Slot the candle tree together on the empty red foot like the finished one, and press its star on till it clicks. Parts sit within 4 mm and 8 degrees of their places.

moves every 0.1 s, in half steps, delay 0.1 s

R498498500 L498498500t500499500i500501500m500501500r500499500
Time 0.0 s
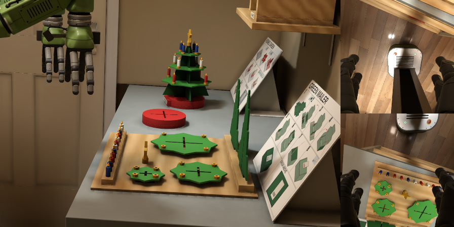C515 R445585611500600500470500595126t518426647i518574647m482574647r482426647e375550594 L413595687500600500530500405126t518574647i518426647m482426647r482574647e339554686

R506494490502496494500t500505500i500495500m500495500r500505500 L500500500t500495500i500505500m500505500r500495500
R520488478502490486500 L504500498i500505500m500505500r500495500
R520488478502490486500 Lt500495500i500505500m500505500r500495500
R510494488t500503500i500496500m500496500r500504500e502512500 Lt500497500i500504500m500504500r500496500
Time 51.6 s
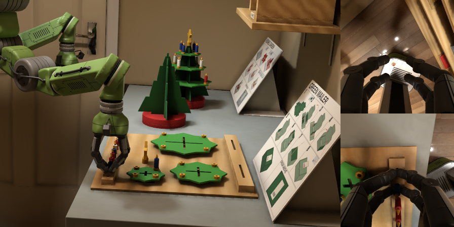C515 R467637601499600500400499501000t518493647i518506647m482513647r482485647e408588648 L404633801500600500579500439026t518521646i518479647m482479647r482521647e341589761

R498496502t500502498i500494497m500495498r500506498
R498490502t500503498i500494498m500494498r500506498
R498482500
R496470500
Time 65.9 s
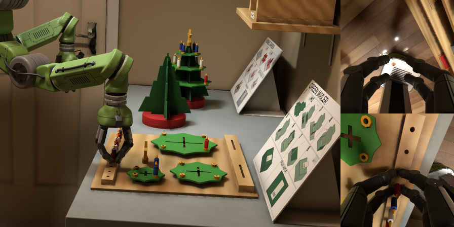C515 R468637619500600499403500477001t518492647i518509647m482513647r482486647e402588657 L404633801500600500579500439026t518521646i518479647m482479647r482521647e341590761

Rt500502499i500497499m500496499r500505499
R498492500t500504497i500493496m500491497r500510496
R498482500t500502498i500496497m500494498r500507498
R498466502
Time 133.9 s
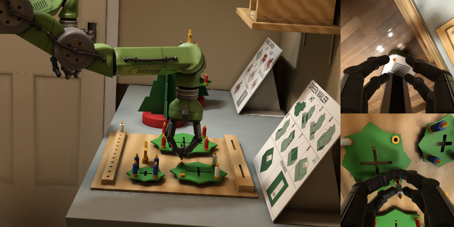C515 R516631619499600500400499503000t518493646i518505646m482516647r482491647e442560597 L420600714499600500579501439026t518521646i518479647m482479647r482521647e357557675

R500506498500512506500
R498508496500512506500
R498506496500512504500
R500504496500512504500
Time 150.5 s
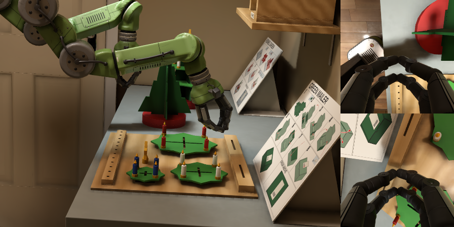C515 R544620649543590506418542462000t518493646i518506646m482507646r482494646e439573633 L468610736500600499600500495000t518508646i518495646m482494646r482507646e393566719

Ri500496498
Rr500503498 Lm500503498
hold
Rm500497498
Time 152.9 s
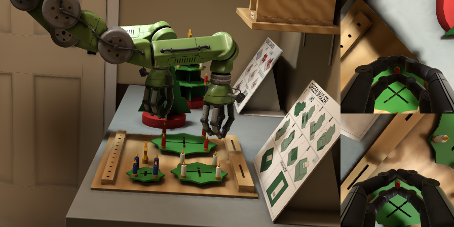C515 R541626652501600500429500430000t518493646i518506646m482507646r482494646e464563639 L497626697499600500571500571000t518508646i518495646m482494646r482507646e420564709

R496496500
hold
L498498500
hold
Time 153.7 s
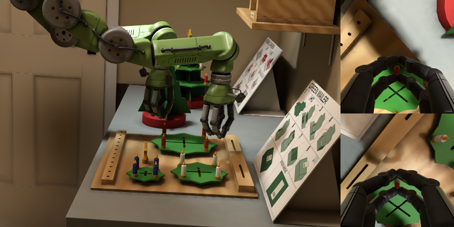C515 R541626652500600500429500429000t518493646i518506646m482507646r482494646e465562639 L497626697500600500571500571000t518508646i518495646m482494646r482507646e420564709

hold
R496516502 L496518502
R496536504 L496536502
R496542504i500497499 L496542504
R498538502 L498538502
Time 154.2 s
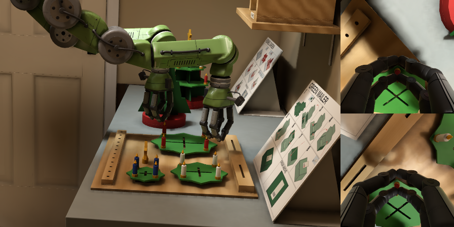C515 R541630652500600500429500429000t518493646i518506646m482507646r482494646e465563639 L497630697500600500571500571000t518508646i518495646m482494646r482507646e420565709

R496534502 L498534502
R496528502 L498528500
R494516504 L498518496
R490506506 L502506494
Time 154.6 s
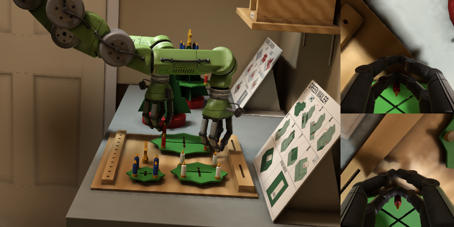C515 R541637653500600500429500429000t518493646i518506646m482507646r482494646e465565639 L497638697500600500571500571000t518508646i518495646m482494646r482507646e421565709

R490500508 L504498494
R490498508 L504498494
hold
L502496496498502498500
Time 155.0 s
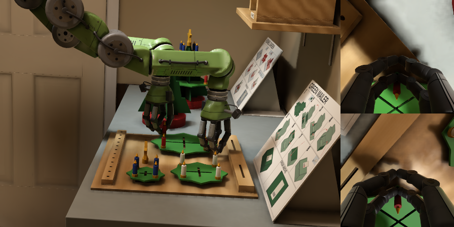C515 R540638654501600499429500429000t518493646i518506646m482507646r482494646e464565640 L498639696500600500571500571000t518508646i518495646m482494646r482507646e422565708

hold
hold
R492480506 L502478496
R492462506 L502460496
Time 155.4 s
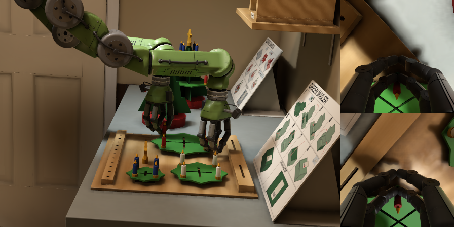C515 R540638654501600499429500429000t518493646i518506646m482507646r482494646e464565640 L498639696500600500571500570000t518508646i518495646m482494646r482507646e422565708

R492450514 L502446504
R490446524 L500440516
R488436544 L498432532r500496498
R488430558500498502500i500496498 L498424548500498500500
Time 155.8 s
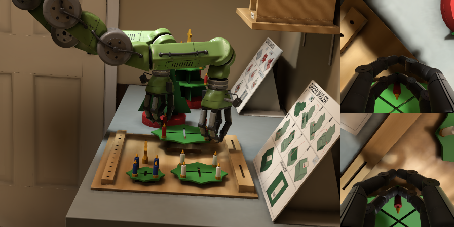C515 R540629655501600499429500430000t518493646i518506646m482507646r482494646e463564640 L497630698500600500571500570000t518508646i518495646m482494646r482507646e420565709

R488424568 L498418556
R488422570502498502500 L496418558
R488422570 L494418558498498498500
R488422570502498504500 L494418556
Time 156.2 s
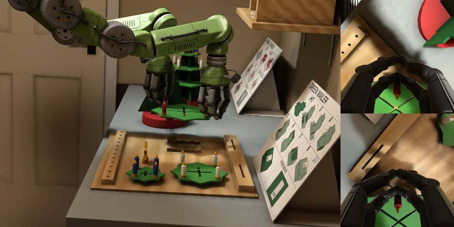C515 R539614668502600498430500429000t518493646i518506646m482507646r482494646e464559645 L496614710500600500570500571000t518508646i518495646m482494646r482507646e420563714

R488422570502498504500m500495498r500505498 L494418556500498500500
R486424570 L494420556r500495498
R484424572502498502500 L492420558500498500500
R484424574 L490422560498498500500
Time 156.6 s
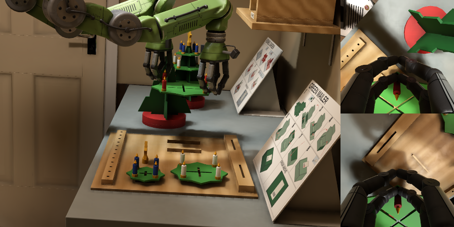C515 R538598681501600498431500428000t518493646i518506646m482507646r482494646e468551651 L495598723500600500569500572000t518508646i518495646m482494646r482507646e420557719

R482426576502496502500 L488424562m500505498
R478432580 L484430566498498500500
R476438584 L482436570
R472446588504498502500 L478444574500498498500
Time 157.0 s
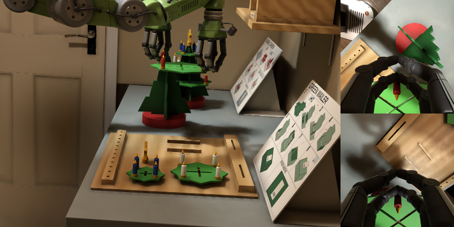C515 R536583696502600498432500427000t518493646i518506646m482507646r482494646e471542659 L492583737500600500568500573000t518508646i518495646m482494646r482507646e421547724

R466460592i500497499 L472458578500498498500
R462476596502496504500m500494498 L468472580498498500500
R458488598r500506498e500470552 L464486582498498500500r500494498
R458496594 L464496580500498500500
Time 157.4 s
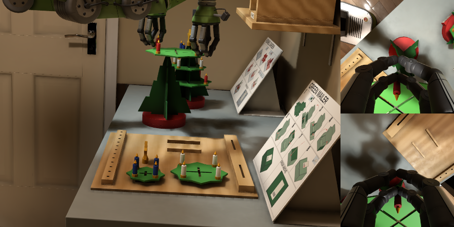C515 R531575714501600498433499426000t518493646i518506646m482507646r482493646e472535669 L486575754500600500567500574000t518508646i518495646m482494646r482507646e418540731

R462502578504498500500r500506498 L470500564500498498500
R468504556 L478502544
R480500530 L488500520m500506498
hold
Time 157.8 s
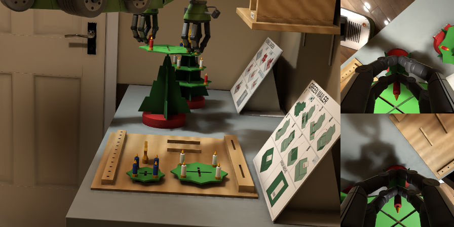C515 R525576730501600498434500425000t518493646i518506646m482507647r482494647e471532678 L480576769500600500566500575000t518508646i518495646m482493646r482507646e415540737

R492496502
hold
Lr500494498
hold
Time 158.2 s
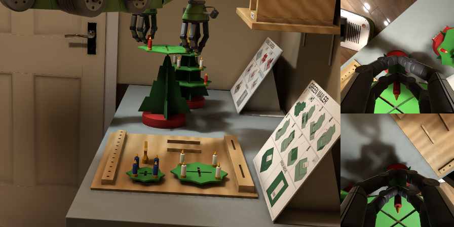C515 R525576731501600499434500425000t518493646i518506646m482507647r482494647e470532678 L479576770500600500566500575000t518508646i518495646m482494647r482507646e414540737

R492496504
hold
hold
R496504500502498500500 L504504488500498498500
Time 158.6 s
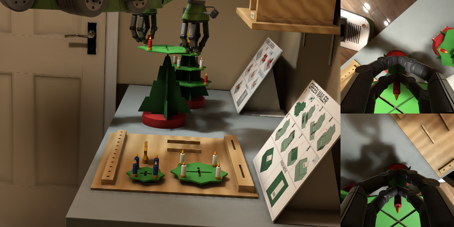C515 R525576731501600499434500425000t518493646i518506646m482507647r482494647e470532678 L479576770500600500566500575000t518508646i518495646m482494647r482507647e414540737

R498512500504498500500 L504512486500498496500
R496516500i500496498 L504516488r500494498
R494518502 L502516492e500510498
R492518504 L502516492e500506498
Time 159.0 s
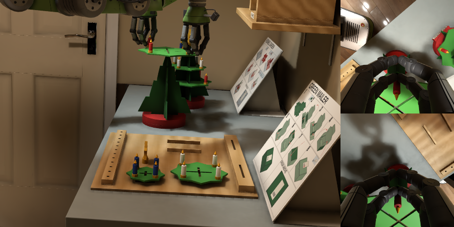C515 R525578730502600500435501424000t518493646i518506646m482507647r482494647e470534678 L480578770501600501565499576000t518508646i518495646m482494647r482507647e414543737

R492518502 L502516492500500498500e498504498
R492518502 L502518492
R492514502 L502514492
R490508502
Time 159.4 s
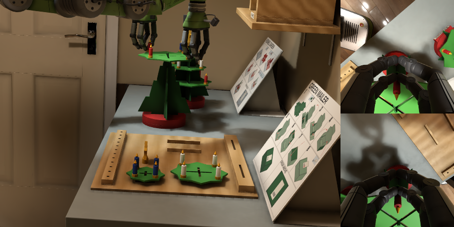C515 R526583730502600500435501424000t518493646i518506646m482507647r482494647e470537677 L480583770501600502565498576000t518508646i518495646m482493647r482507647e413544736

L502500494
R492498504
hold
hold
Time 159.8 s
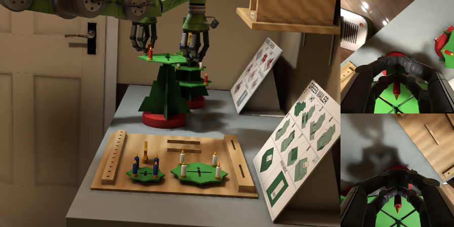C515 R526584730502600500435501424000t518493646i518506646m482507647r482494647e470538677 L480584770501600502565498576000t518508646i518495646m482493647r482507647e413545736

R492516502 L502514492
R492536502 L502532492
R492550502 L502546492
R492554502 L502552492
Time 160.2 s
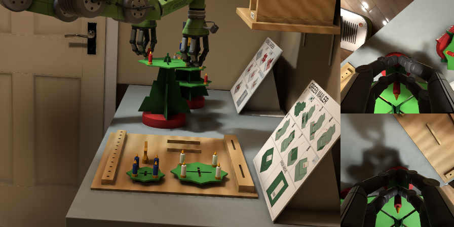C515 R526589730502600500435501424000t518493646i518506646m482507647r482494647e470540677 L480589769501600502565498576000t518508646i518495646m482493647r482507647e413547736

R492556502i500497499 L502556492
R492556502 L502554492
R492554502 L500554492
R490556502 L500554492
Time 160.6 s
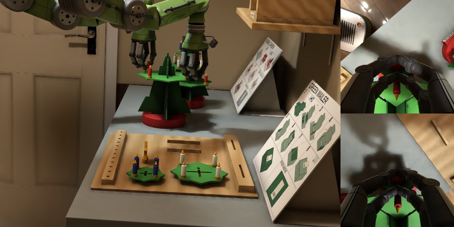C515 R526601730502600500435501424000t518493646i518506646m482507647r482494647e469545676 L480601769500600501565499576000t518508646i518495646m482493647r482507647e412554735

R492556502 L502554494
R492556502 L504552494
R492544502 L502542494
R492534502 L502532494
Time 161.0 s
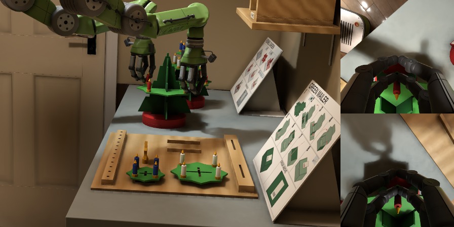C515 R526614730502600500435501424000t518493646i518506646m482507647r482494647e469548676 L480613769500600501565499576000t518508646i518495646m482493647r482507647e410559735

R492524504 L502522494
R492516502 L502516494
R496508500 L500508496
R498502498 L496500498
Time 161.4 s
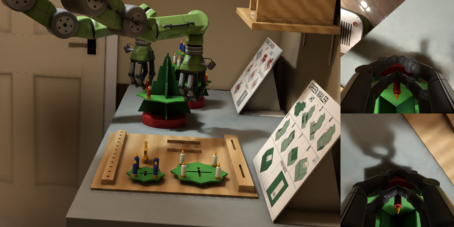C515 R526619730502600500435501424000t518493646i518506646m482507647r482494647e469550676 L480619769501600501565499576000t518508646i518495646m482493647r482507647e410561734

R502498494 L494496502
R504498492 L492498504
R504498494 L492498502m500506498
Rm500495498r500505498
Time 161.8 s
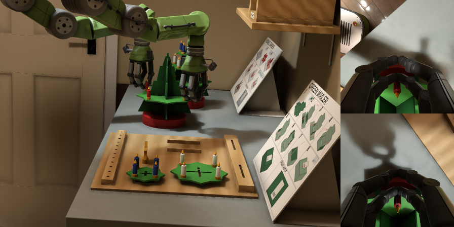C515 R526619730501600501435501424000t518493646i518506646m482507646r482494647e470550676 L479619770501600501565498576000t518508646i518495646m482494647r482506647e409562734

Ri500496498 L498498500
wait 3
R498498496
Lm500505497
R496496496r500504498 Lr500495497
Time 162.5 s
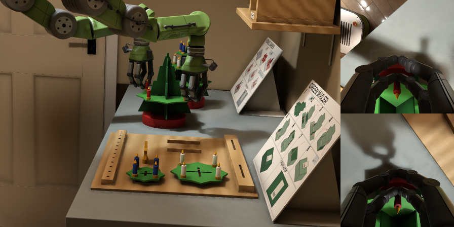C515 R527619729501600501435501424000t518493646i518506646m482507646r482494647e470550675 L479619770501600501565498576000t518508646i518495646m482494647r482506647e409562734

hold
R498498498m500496498 Lm500505498
hold
R500488498 L498488498
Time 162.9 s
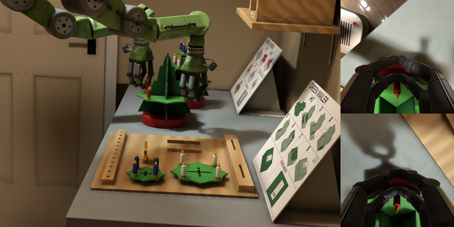C515 R526619729501600501435501424000t518493646i518506646m482507646r482494646e470550675 L479618770501600501565498576000t518508646i518495646m482494646r482506646e409562734

R498470498 L498470498r500496498
R498452496 L498452498m500504498
R498440496 L498438496
R504452476 L494440476
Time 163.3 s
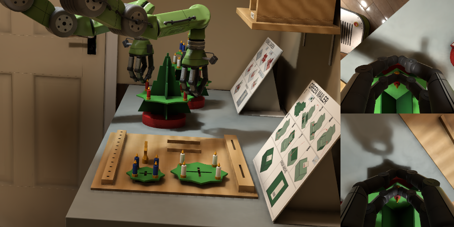C515 R527612729501600501435502424000t518493646i518506646m482507646r482494646e469549675 L478611770502600501565498576000t518508646i518495646m482494646r482507646e409560735

R516478442500500498500i500497499 L486454444500498500500
R524504414 L482470420500496502500
R528512402502502498500 L484480406498494502500
R528512400 L490490400
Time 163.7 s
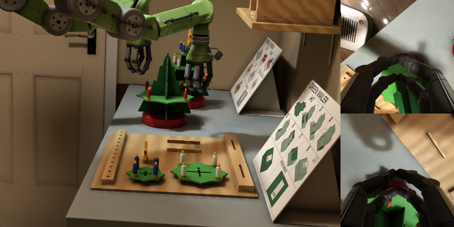C515 R530608717502600501435503424000t518493646i518506646m482507646r482494646e469551669 L476602758502600501564498577000t518508646i518495646m482494646r482507646e406559730

R526512404500500498500 L496500402500496502500
R520512422 L500506418
R512510444498502498500 L502508442498498500500
R508504468r500503498 L500508466
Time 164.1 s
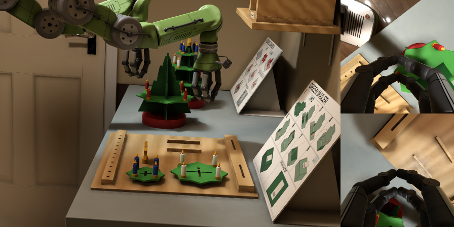C515 R536611698503600502434504425000t518493646i518506646m482507646r482494646e467556658 L476603739501600502561498579000t518508646i518495646m482494646r482507646e402560723

R502500488 L498504486498498500500r500496498
hold
Rm500497498
hold
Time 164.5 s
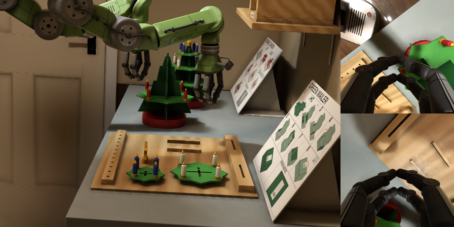C515 R537611695504600502434504425000t518493646i518506646m482506646r482493646e467557656 L476604736501600501561499580000t518508646i518495646m482494646r482507646e402561722

Lm500503498
B500499499
B496493494
B490480485
Lr500497499 B483467475
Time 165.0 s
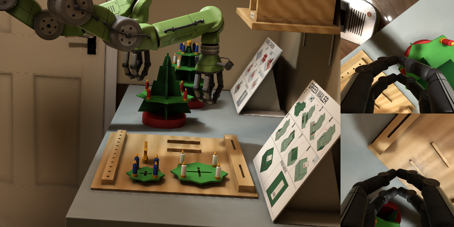C515 R537611694504600501433504426000t518493646i518506646m482507646r482494646e467557655 L476604735501600500561499579000t518508646i518495646m482494646r482506646e402561720

B477456466
B473451461
B473449460
B475454463
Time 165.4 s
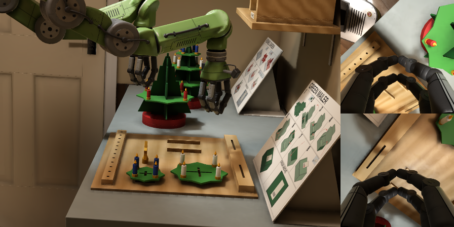C515 R540612660504600501427504432000t518493646i518506646m482507646r482494646e467557627 L484604706501600500568499573000t518508646i518495646m482494646r482507646e408561699

B480462470
B486474479
B494488490
Ri500496499
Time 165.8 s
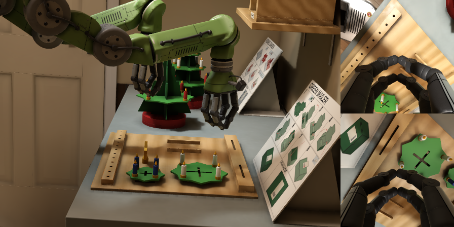C515 R540611624504600502421504439000t518493646i518506646m482507646r482494646e464557601 L488603676501600501575499567000t518508646i518495646m482494646r482507646e413561678

hold
Ri500496498
Rt500503499
hold
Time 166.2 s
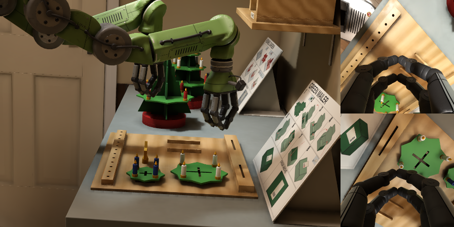C515 R540612626504600500421503439000t518493646i518506646m482507646r482494646e464557600 L488604678501600500575500566000t518508646i518495646m482494646r482507646e413561677

hold
hold
hold
Rt500502499
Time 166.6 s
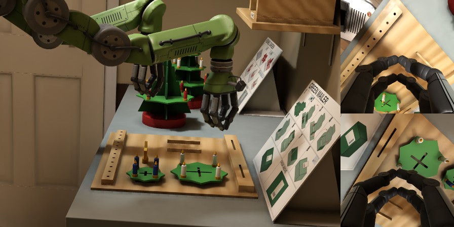C515 R540611624504600501420504439000t518493646i518506646m482507646r482494646e464557600 L488603676501600501575499566000t518508646i518495646m482494646r482507646e413561677

R498498502 L498500502
R500502488 L502504484
R502506470 L510512464
R506512450500502500500 L520522440500498500500
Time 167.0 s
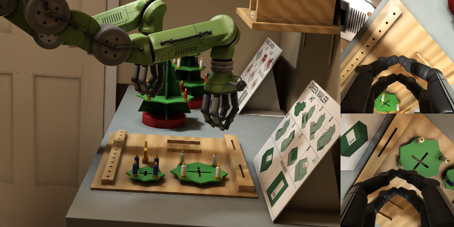C515 R540612624504600501421504439000t518493646i518506646m482507646r482494646e464557600 L489604675501600500575499566000t518508646i518495646m482494646r482507646e413561676

R510518436498502502500 L530532420500496500500
R510524432 L538538410500494500500
R510524436 L540540410
R506526442500500502500 L540542410498494498500
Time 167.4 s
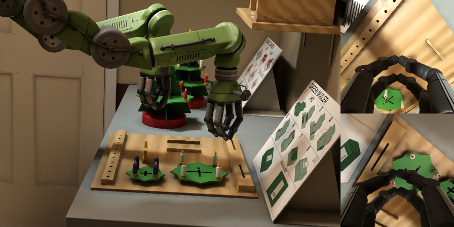C515 R542616612503600500420503440000t518493646i518506646m482507646r482494646e465558595 L495611660500600501573499568000t518508646i518495646m482494646r482507646e420563671

R504526446498502502500 L540544410498494498500
R502526452498502502500 L540542414498494498500
R500526456 L540540420
R500520466 L532534434498496498500m500504499
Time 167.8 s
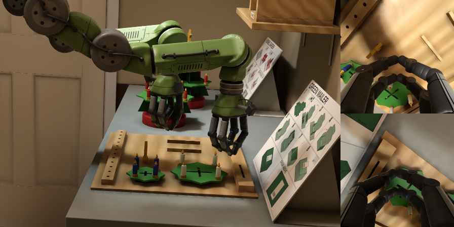C515 R544622600501600500419501441000t518493646i518506646m482507646r482494646e466559591 L504620641499600501570500571000t518508646i518495646m482494646r482507646e430561663

R498516478m500496499 L522524454
R498506490500500500500 L512512476
R496500498 L502502494r500496498
hold
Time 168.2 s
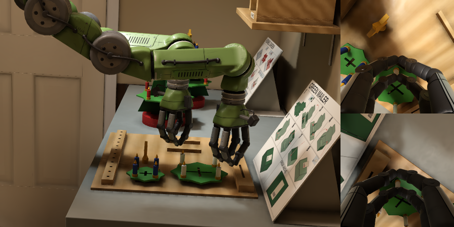C515 R544626594501600500419501441000t518493646i518506646m482507646r482494646e466559588 L510626630499600500569500572000t518508646i518495646m482494646r482507646e437556657

Li500502498
hold
R498498500
R498506500 L498506500t500498499i500503499
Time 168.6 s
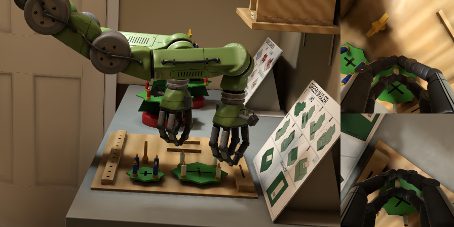C515 R544626594501600500419501441000t518493646i518506646m482507646r482494646e466560588 L510626630500600500569500572000t518508646i518494646m482494646r482507646e437556657

R498522500498500502500 L498522498
R498536500 L498536498
R500538500 L498540498
R498538500 L498536498498500498500
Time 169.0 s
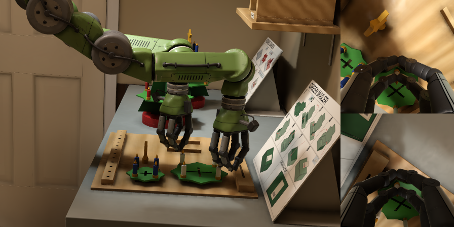C515 R544630594500600499419499441000t518493646i518506646m482506646r482494646e467560589 L510631629500600500569500572000t518508646i518494646m482494646r482507646e438556656

R498532502i500497499 L498532500
R494524504 L498526500
R494510506 L502512496
R492502506 L502502496t500497499
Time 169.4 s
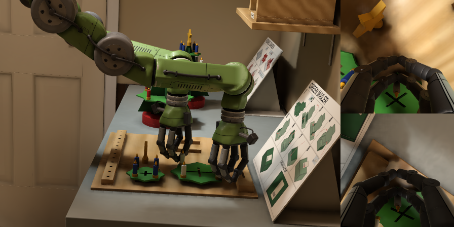C515 R544638594500600499419499441000t518493646i518506646m482506646r482494646e468560589 L510638629500600499569500572000t518508646i518494646m482494646r482507646e440555656

R490500508 L504498494m500503498
R490498508 L502496496
L502496496r500497499
Rr500505498
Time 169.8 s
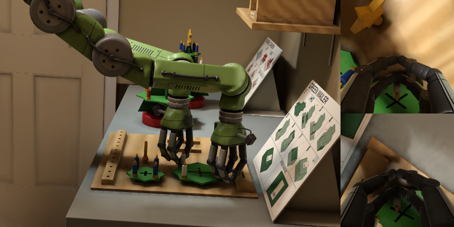C515 R544638595501600498419500441000t518493646i518506646m482506646r482492646e467561589 L511639628500600499569500572000t518507646i518494646m482494645r482506645e441553655

R492500506502500502500 Lr500498499
Rr500506498 Lm500502499
R492494506 L502488498
R490478506 L502470498
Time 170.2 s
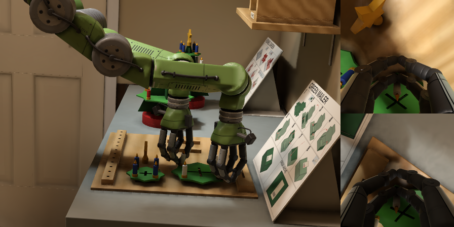C515 R544638595501600499419500441000t518493646i518506646m482506646r482492646e467561589 L511639628500600500569500572000t518507646i518494646m482494645r482506645e442553655

R490462510m500497499 L502454502
R488454522 L498448516
R486452542m500496499 L496444534
R482448564r500507498 L492442556r500498499
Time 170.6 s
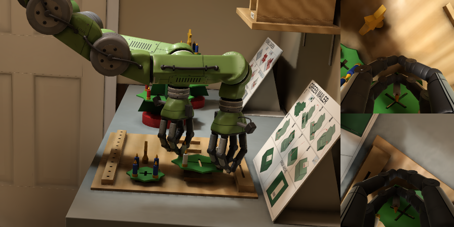C515 R543630597501600499419500441000t518493646i518506646m482506646r482491647e466561590 L511631630500600499569500572000t518507646i518494646m482493645r482506645e439555656

R480442578 L488436570500498500500
R478436582i500496498r500508497 L486430572
R480430578502498502500 L488426568
R480428570m500496498 L488422562
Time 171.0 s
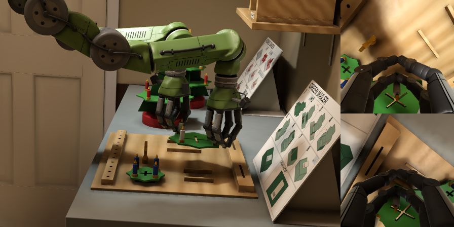C515 R541617612501600498419500441000t518493646i518506646m482505646r482491647e464559595 L508618645500600500568500573000t518507646i518494646m482493645r482507645e433559663

R480422566502498504500 L488416556t500498499
R480418562 L488414552r500497499
R480416560 L488412550500498500500m500504499
R480414556502498502500 L488410546
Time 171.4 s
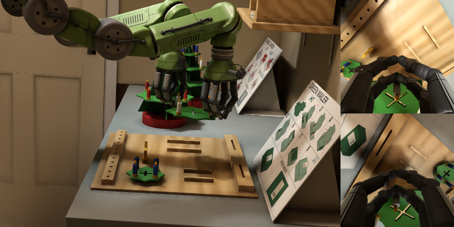C515 R538601625501600498420500441000t518493646i518506646m482505646r482491647e465553600 L505602657500600500568500573000t518507646i518494646m482493645r482507645e430557669

R482418552 L490414540
R484434540 L492430530
R486454528 L494450518r500496499
R488478516 L496474506
